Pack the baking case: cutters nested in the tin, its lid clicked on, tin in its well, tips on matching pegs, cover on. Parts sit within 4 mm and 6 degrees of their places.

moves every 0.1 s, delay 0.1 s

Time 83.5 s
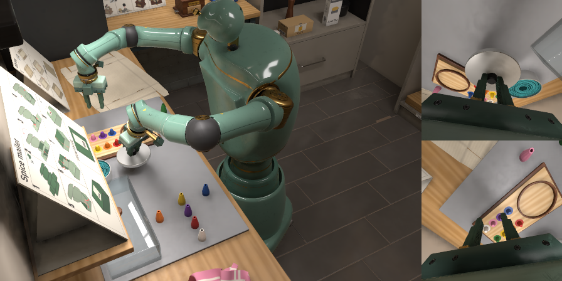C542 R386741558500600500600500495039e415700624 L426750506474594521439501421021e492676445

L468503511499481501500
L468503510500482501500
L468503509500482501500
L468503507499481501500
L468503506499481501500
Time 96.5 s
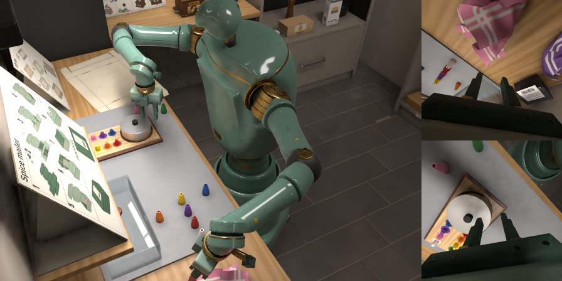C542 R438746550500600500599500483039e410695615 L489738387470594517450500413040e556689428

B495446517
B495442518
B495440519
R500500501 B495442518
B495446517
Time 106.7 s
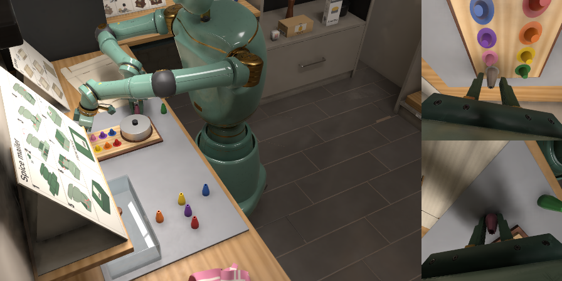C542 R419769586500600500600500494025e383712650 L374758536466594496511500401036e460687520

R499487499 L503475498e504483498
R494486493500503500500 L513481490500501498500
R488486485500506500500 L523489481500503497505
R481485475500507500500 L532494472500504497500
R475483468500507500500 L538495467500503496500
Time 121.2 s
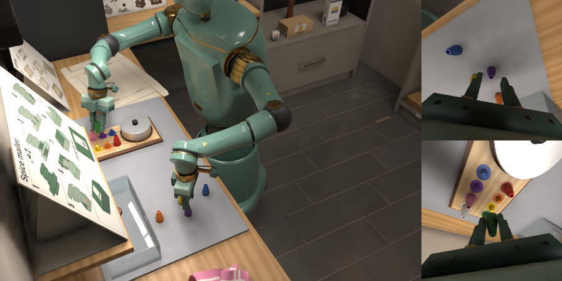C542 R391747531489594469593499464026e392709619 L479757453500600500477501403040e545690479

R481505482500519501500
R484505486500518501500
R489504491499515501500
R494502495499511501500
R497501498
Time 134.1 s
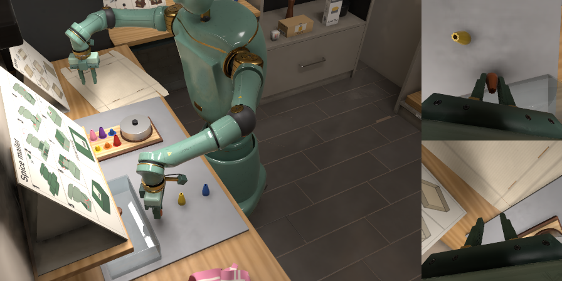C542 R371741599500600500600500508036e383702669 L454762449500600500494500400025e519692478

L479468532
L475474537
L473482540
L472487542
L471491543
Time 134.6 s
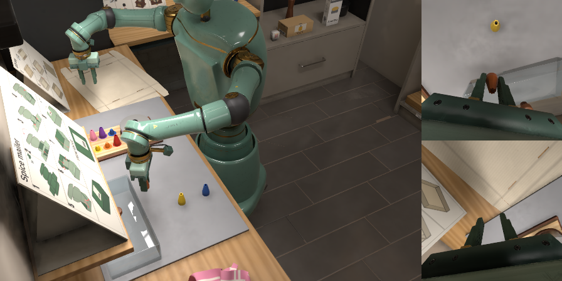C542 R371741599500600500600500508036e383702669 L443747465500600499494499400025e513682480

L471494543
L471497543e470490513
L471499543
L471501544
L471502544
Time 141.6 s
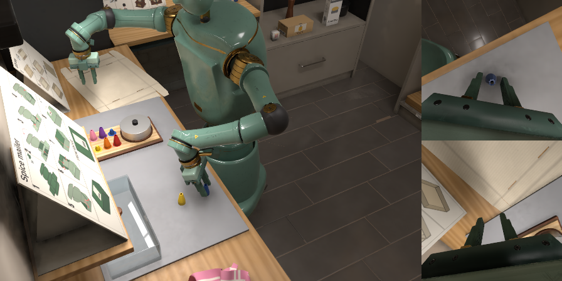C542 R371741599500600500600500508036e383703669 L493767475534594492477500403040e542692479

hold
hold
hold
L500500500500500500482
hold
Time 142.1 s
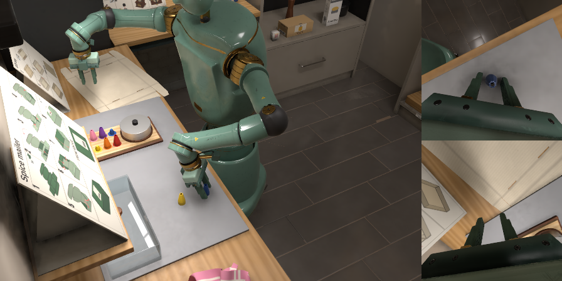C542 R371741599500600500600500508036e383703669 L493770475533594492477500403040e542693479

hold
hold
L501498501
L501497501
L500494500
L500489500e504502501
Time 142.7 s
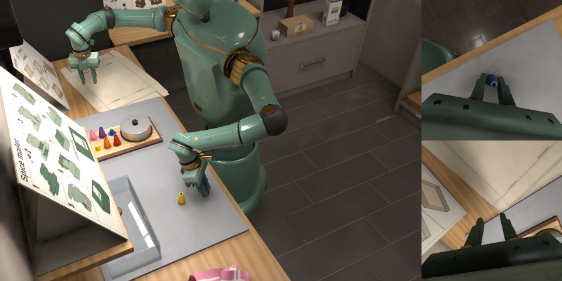C542 R371741599500600500600500508036e383703669 L493769475533594492477500403025e542693479

L497487503500504500500
L492490507500512500500
L485492511500517500500
L478492516500519500500
L474491520500519500500
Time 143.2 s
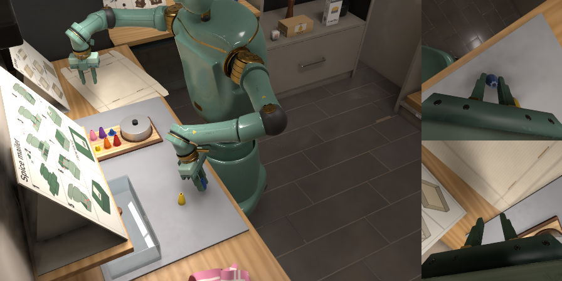C542 R371741599500600500600500508036e383702669 L489764478532594487462500407025e541692478

L472492522500519500500
L471492523501519500500
L471493523501519500500
L471493523500519501500
L471493523500519501500
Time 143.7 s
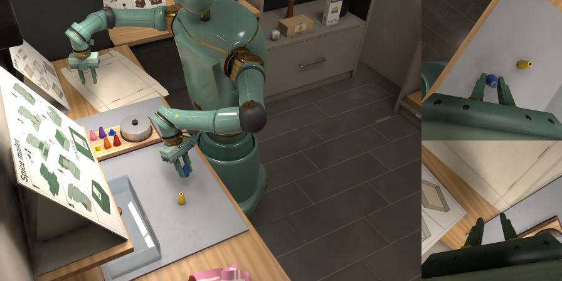C542 R371741599500600500600500508036e383702669 L472759491525594476429500430025e521688478

L471494523500519500500
L471494523500519500500
L471494523501519501500
L471494523501519501500
L470495523500519500500
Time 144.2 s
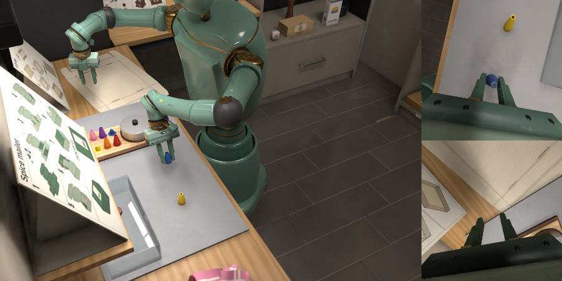C542 R371741599500600500600500508036e383702669 L457756502515594469410500456025e508687481

L470495523500520500500
L470494523500520501500
L471495524500519501500
L471495524500519501500
L470495524501519501500
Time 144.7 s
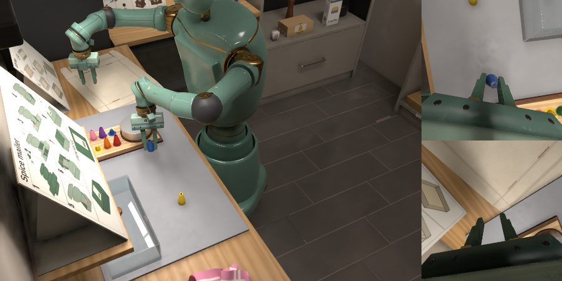C542 R371741599500600500600500508036e383702669 L440754514503594465400500492025e492687487

L470496524501519500500
L470496524500519500500
L470496524500519501500
L471496525500519501500
L471496524500519501500
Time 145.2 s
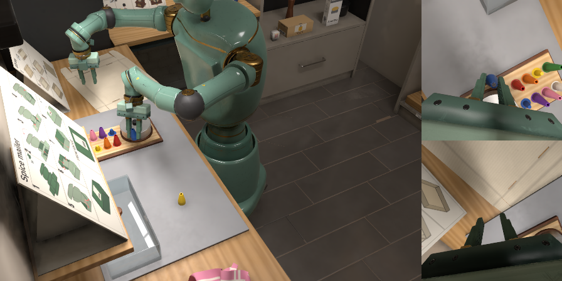C542 R371741600500600500600500508036e383702669 L424752528491594467404501528025e479691495

L470497525501520501500
L470498525501520501500
L470499525500519501500
L472499523500519501500
L476500520500519501500
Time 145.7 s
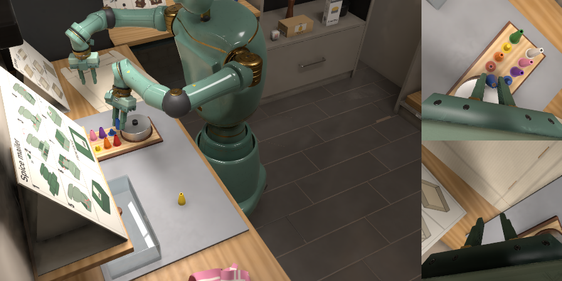C542 R371741599500600500600500508036e383702669 L407750541480594473420501560025e469696505

L482501515500517501500
L488501510500514501500
L494500505500509501500
L498500502
hold
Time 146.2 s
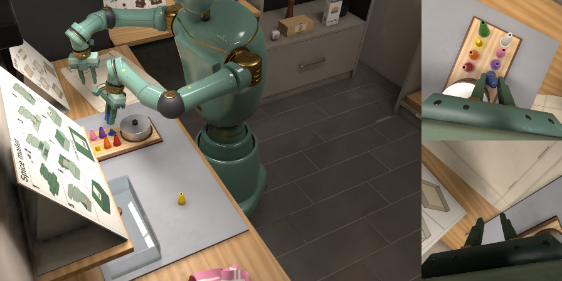C542 R371741599500600500600500508036e383702669 L398751548473594479440501580025e465702510

hold
hold
L500505499
L500512499
L500518499
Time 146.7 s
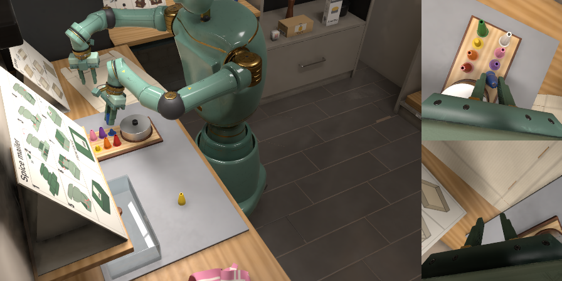C542 R371741600500600500600500508036e383702669 L398753548473594479440500580025e465703510

L500521500
L500520500
L501517500
L501513501
L501509500500500500510
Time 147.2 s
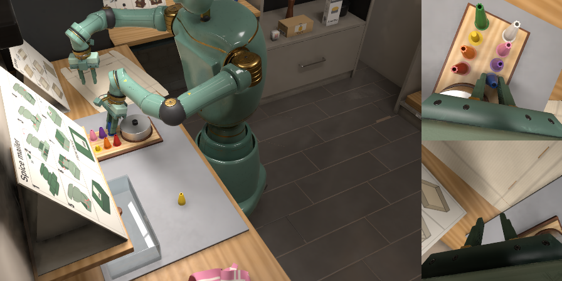C542 R371741599500600500600500508036e383702669 L398763548473594479440500580025e466709511

L500505500
hold
hold
L501498500
L501495500
L501491500
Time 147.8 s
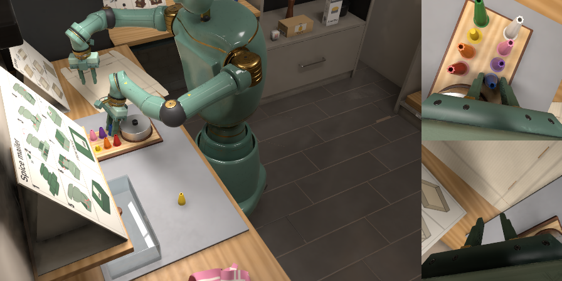C542 R371741599500600500600500508036e383702669 L398765548473594479440500580035e466711511

L500483500
L500476500
L501474501
L502475499500499500500
L507482492501492499500
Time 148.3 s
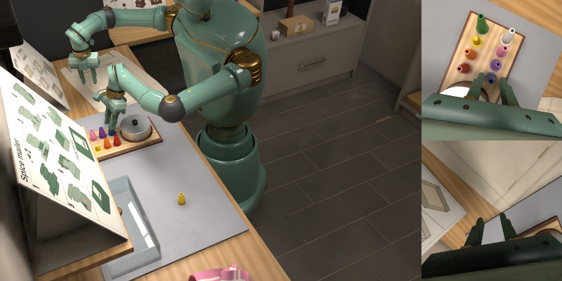C542 R371741599500600500600500508036e383702669 L398754548472594479440500580035e465703510

L513491485502485498505
L519496480502483498500
L522497476502482498500
L523498475502482498500
L523499475502482498500
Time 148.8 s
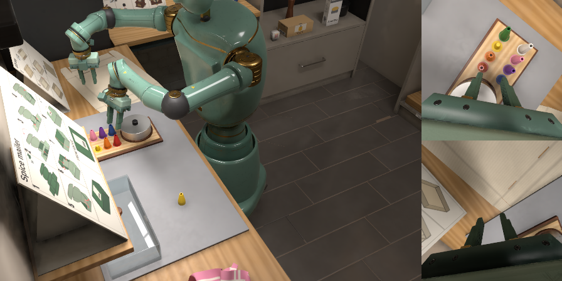C542 R371741599500600500600500508036e383702669 L405750540480595477422499563040e470698504

L523500475502482498500
L523500475502481498500
L524501475503481498500
L523501475503482498500
L523501475502482498500
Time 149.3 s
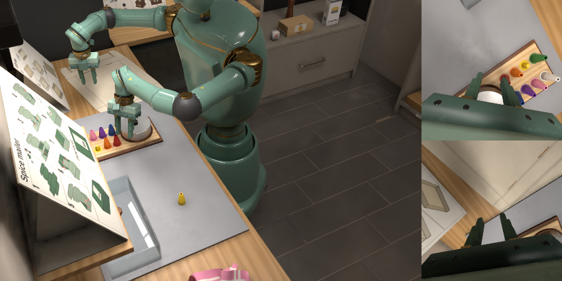C542 R371741600500600500600500508036e383702669 L418750526491597476406499533040e480693495

L523501476502482499500
L523501476503482499500
L522501477503482499500
L522502476503482500500
L522502476502482500500
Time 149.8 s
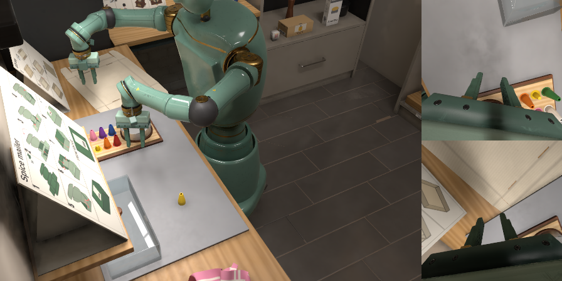C542 R371741599500600500600500508036e383702669 L430751513500598480400500499040e492691487

L522501476502482500500
L522501477503482500500
L522502477503482500500
L522502476502482501500
L522502476502482501500
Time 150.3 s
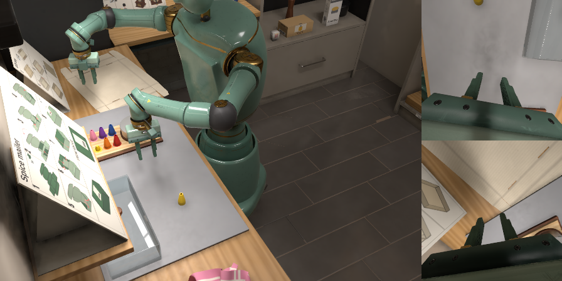C542 R371741599500600500600500508036e383702669 L442753500505599486406500465040e506691481

L522502477502483501500
L521502477502483501500
L521503476502482501500
L521503476502482502500
L521503476502482502500
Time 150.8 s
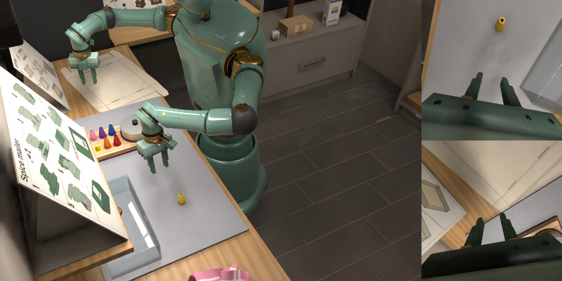C542 R371741599500600500600500508036e383702669 L454754487506600492423500436040e521692478

L521502476502482502500
L521502477502482502500
L521503477501482502500
L520503477501482502500
L517503479501482502500
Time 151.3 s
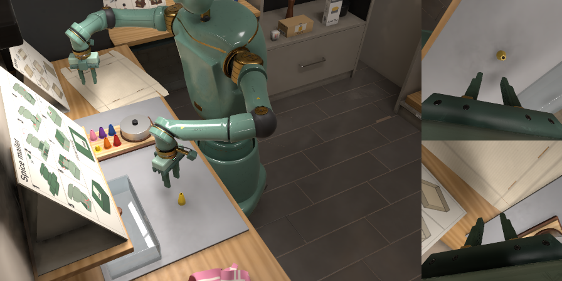C542 R371741599500600500600500508036e383702669 L465756474503600498449500414040e535694478

L514503483501483502500
L510502488500486502500
L507501493500490501500
L503500497500495501500
hold
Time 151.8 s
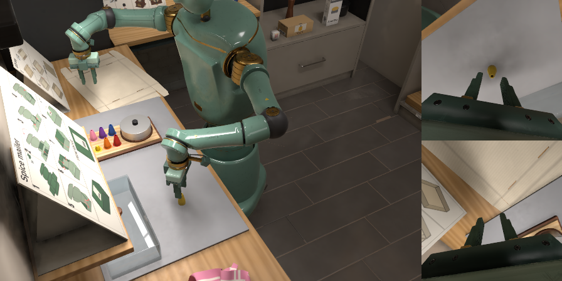C542 R371741599500600500600500508036e383702669 L472757465500600500475500403040e543695479

L500499500500500500500
hold
L500500501
L500505501
L500511502
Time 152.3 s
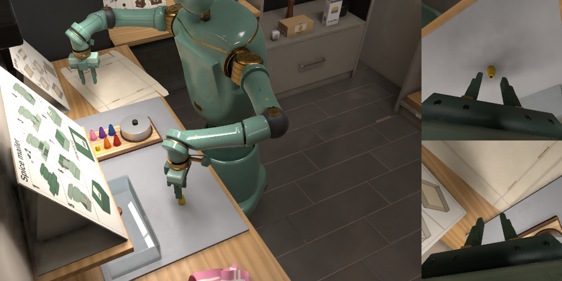C542 R371741599500600500600500508036e383702669 L472758465500600500477500403040e543695479

L500516501
L500519501
L500519500
L500516500
L500512500
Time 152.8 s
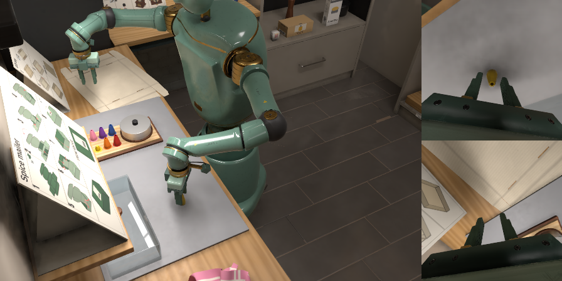C542 R371741599500600500600500508036e383702669 L472767465500600500477500403040e542699478

L500508501
L501504501
hold
hold
L500499500500500500482
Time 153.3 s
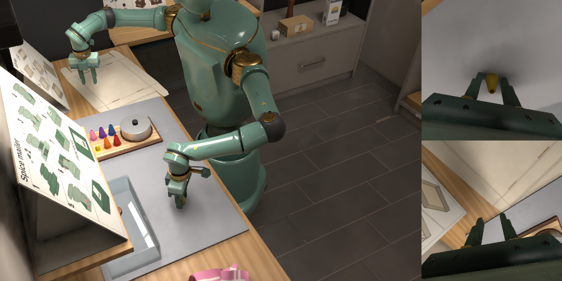C542 R371741599500600500600500508036e383702669 L472770465500600500477500403040e541699478

hold
hold
hold
hold
L500498500
L500495500
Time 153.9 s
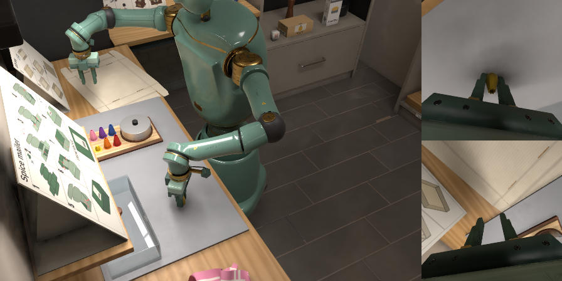C542 R371741599500600500600500508036e383702669 L472770465500600500477500403025e541699478

L501491501
L500488502
L492487507
L482488513
L470488521
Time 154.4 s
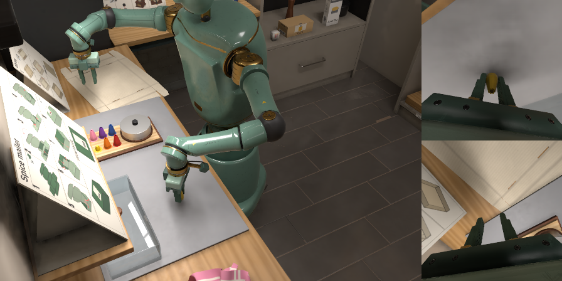C542 R371741599500600500600500508036e383702669 L469765467500600500477500403025e541698478

L462488528
L458488532
L457488533e456490502
L456489533
L455489533
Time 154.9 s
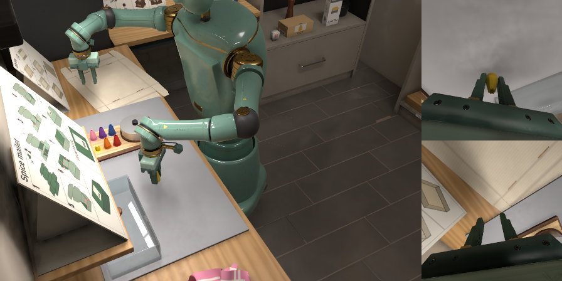C542 R371741599500600500600500508036e383702669 L448759483500600500477500403025e521695478

L456490533
L456490533
L456491533
L455492534
L455493533
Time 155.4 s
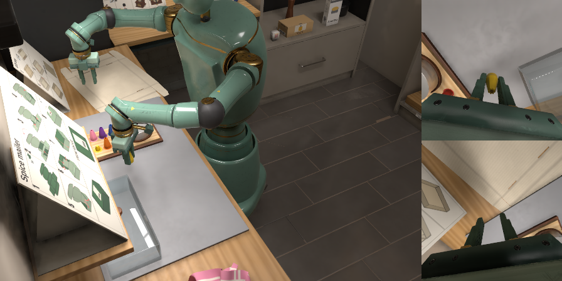C542 R371741599500600500600500508036e383702669 L423754501501600500477500403025e496691485

L456493533
L455494533
L456495533
L461497529
L468499524
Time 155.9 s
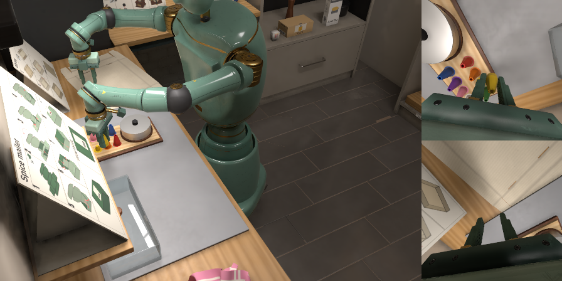C542 R371741600500600500600500508036e383702669 L397751520501600501477501403025e467691507

L478500516
L486501509
L494501503
L499500501
hold
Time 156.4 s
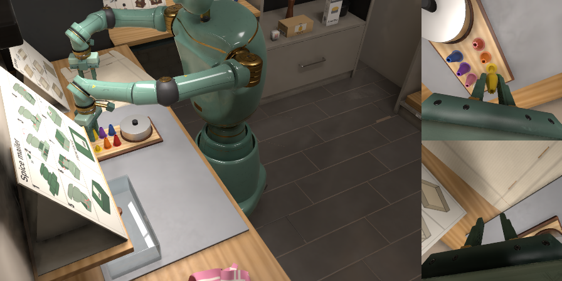C542 R371741599500600500600500508036e383702669 L390751525500600500477500403025e461693516

hold
L501504500
L501509500
L501513500
L501515500
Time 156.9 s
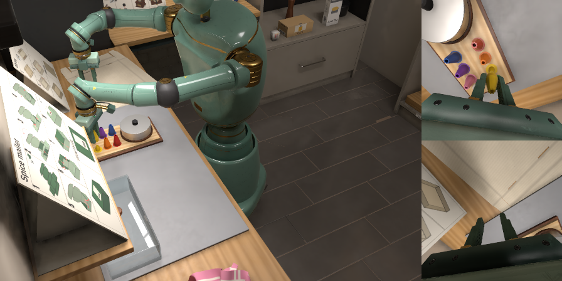C542 R371741599500600500600500508036e383702669 L390754525500600501477501403025e461694516

L500517501e499506502
L500518501
L501516500
L501513500
L501509500
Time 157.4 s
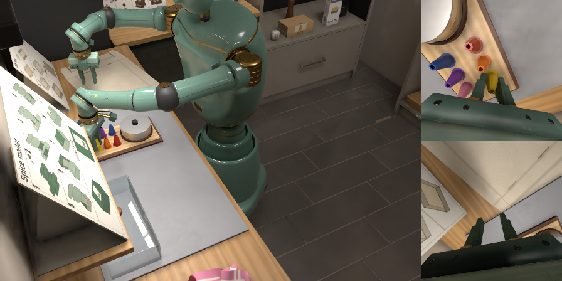C542 R371741600500600500600500508036e383702669 L390763525500600500477500403025e461698516

L500507500499500500510
hold
hold
hold
hold
L501496500
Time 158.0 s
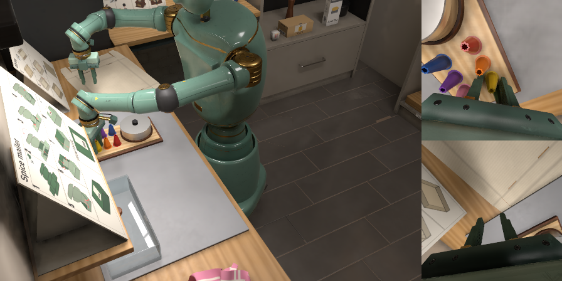C542 R371741599500600500600500508036e383702669 L390766525500600500477500403035e461700517

L501491500
L501482501
L501476501
L501474500
L501475497500499501500
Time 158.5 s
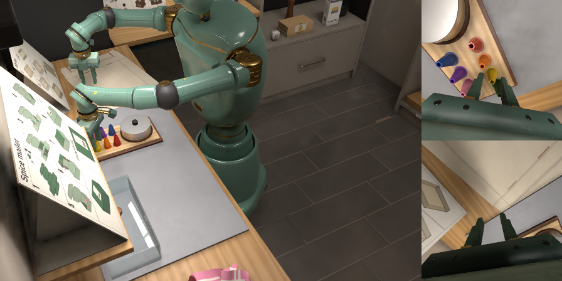C542 R371741599500600500600500508036e383702669 L390758525500600500477500403035e461697516

L505479487501496503500
L510485475502493506513
L515488463502491507500
L518489457501490507500e533492464
L519490455501490508500e534492466
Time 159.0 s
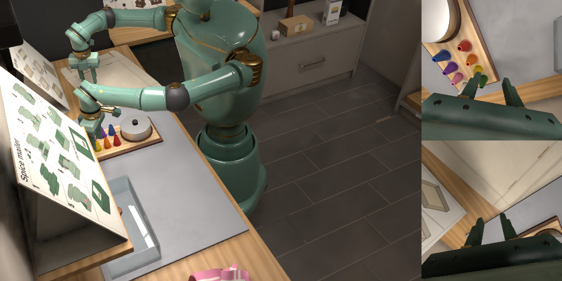C542 R371741599500600500600500508036e383702669 L395749513491600501488500401048e469691505

L519491455501490508500
L519492455501490507500
L518492454500491507500
L518493453499491507500
L519494453499490508500
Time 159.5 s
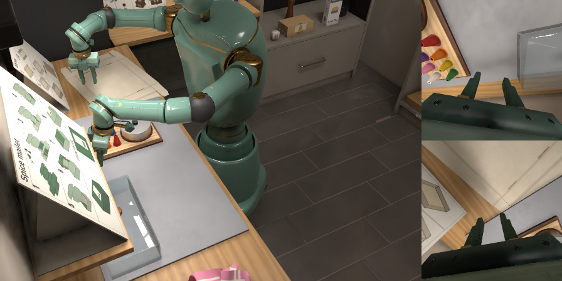C542 R371741599500600500600500508036e383702669 L405744488476597499506500400048e488689489

L519494454499490508500
L519494454499491507500
L519494453499491507500
L519495452498490508500e525502491
L519496452497490508500e524501493
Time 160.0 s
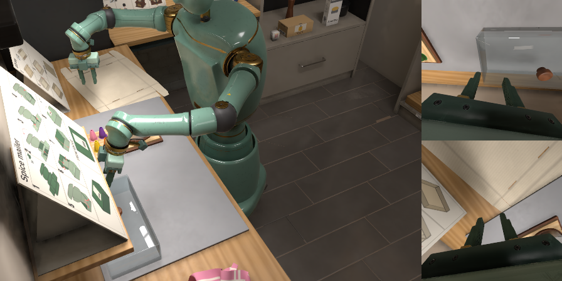C542 R371741599500600500600500508036e383702669 L415741462464593491524501403048e505692481

L518496454497490508500
L516498459497490507500
L514499465497490507500
L510500476497493506500
L506500485498495504500
